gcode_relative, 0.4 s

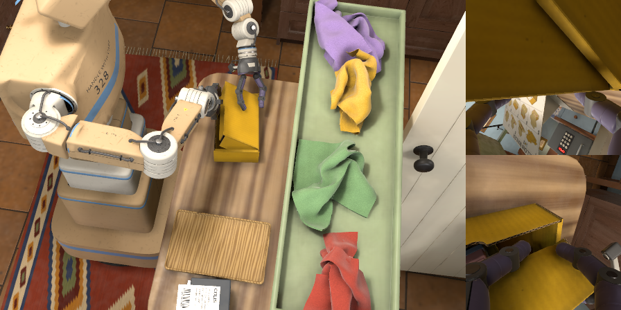R 411 64 101, 15 58 -80, -8 81 57, 26, tips 0 -22 146, 0 21 147. L 520 68 98, 22 -79 -57, 62 56 -55, 66, tips 0 41 146, 0 -41 147. Base. Camera 584 -960 1646, -6 48 -88, 99 14 1

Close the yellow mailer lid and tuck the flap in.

T1 G91 G1 X-6.1 Y-0.9 Z-1.2 A0.0 B0.0 C0.0 S24.3
T2 G91 G1 X-5.3 Y2.4 Z-5.2 A2.9 B-8.6 C-6.6 S65.1
T2 M100 (thumb) 0.0 1.4 0.1
